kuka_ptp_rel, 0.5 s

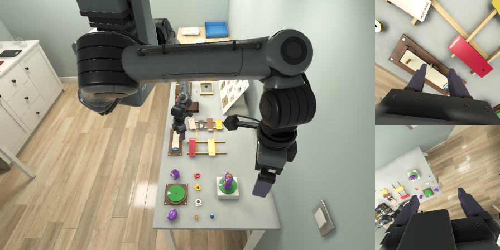R joints 142 32 -143 76 -83 45 116, 541 -374 659, 0 0 -100, 0 -100 0, 94. L joints 6 47 -78 111 -31 -61 -26, 124 177 64, 1 0 -100, 69 -72 0, 50. Torso joints 742. Base. Camera 468 -675 1109, -23 66 -72, 96 28 -5

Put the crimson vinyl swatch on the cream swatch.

L: PTP_REL {A1 16.14, A2 -7.19, A3 -10.62, A4 -4.85, A5 -14.31, A6 4.14, A7 -35.26}
